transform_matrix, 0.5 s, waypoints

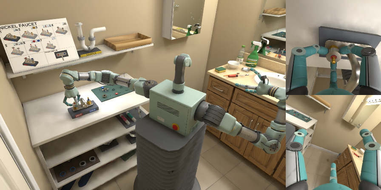R 397 -249 293, 29 95 -9, 95 -30 -4, 142, tips 0 -82 147, 71 41 147, -71 41 147. L -289 646 70, 1 0 -100, 92 40 1, 35, tips 0 26 132, 21 -12 132, -23 -13 132. Base. Camera -793 -466 861, 63 56 -54, 66 -75 -1
right matrix: 0.061 0.955 0.291 0.397 0.074 -0.295 0.952 -0.249 0.995 -0.037 -0.089 0.293; gripper: 0.142; thumb: 0.000 -0.082 0.147; index: 0.071 0.041 0.147; middle: -0.071 0.041 0.147
left matrix: -0.396 0.918 0.012 -0.289 0.918 0.396 -0.002 0.646 -0.006 0.011 -1.000 0.070; gripper: 0.035; thumb: 0.000 0.026 0.132; index: 0.021 -0.012 0.132; middle: -0.023 -0.013 0.132
base: 0.000 0.000 0.000

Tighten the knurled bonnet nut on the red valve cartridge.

right matrix: 0.060 0.955 0.292 0.397 0.074 -0.296 0.952 -0.250 0.995 -0.036 -0.088 0.293
left matrix: -0.451 0.893 0.001 -0.291 0.893 0.451 0.000 0.645 -0.001 0.001 -1.000 0.077; gripper: 0.092; thumb: 0.000 0.056 0.146; index: 0.048 -0.028 0.146; middle: -0.050 -0.029 0.146
